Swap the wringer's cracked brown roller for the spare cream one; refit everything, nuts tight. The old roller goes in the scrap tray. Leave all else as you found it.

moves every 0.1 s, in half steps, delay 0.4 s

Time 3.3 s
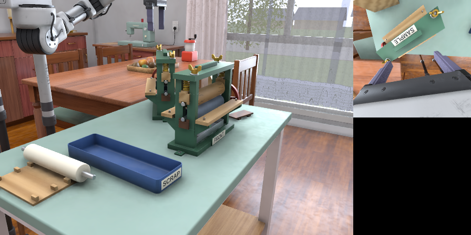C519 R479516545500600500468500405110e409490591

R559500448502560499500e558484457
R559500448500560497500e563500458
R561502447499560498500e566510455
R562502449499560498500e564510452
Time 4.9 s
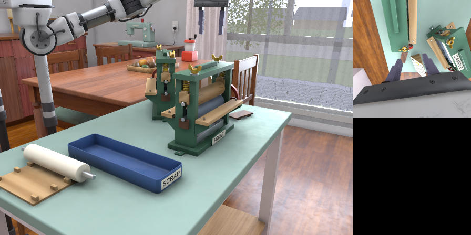C519 R528518503499600500410499543053e457492546

R500500500500500500500
hold
hold
hold
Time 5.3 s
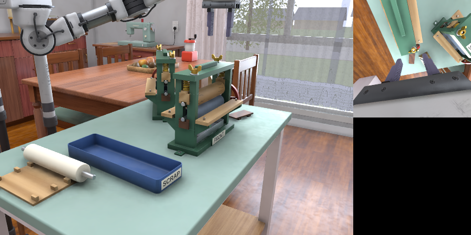C519 R532518500500600500416500554053e459492541

hold
R500516503500498500500
R498534504500496500500
R496558505
R498570504e498532531
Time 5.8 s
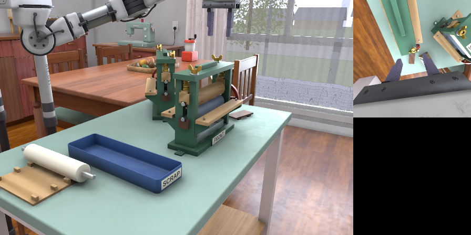C519 R532518500500600500416500554053e459492541

R498564504
R498546501
R500534500
R500524500
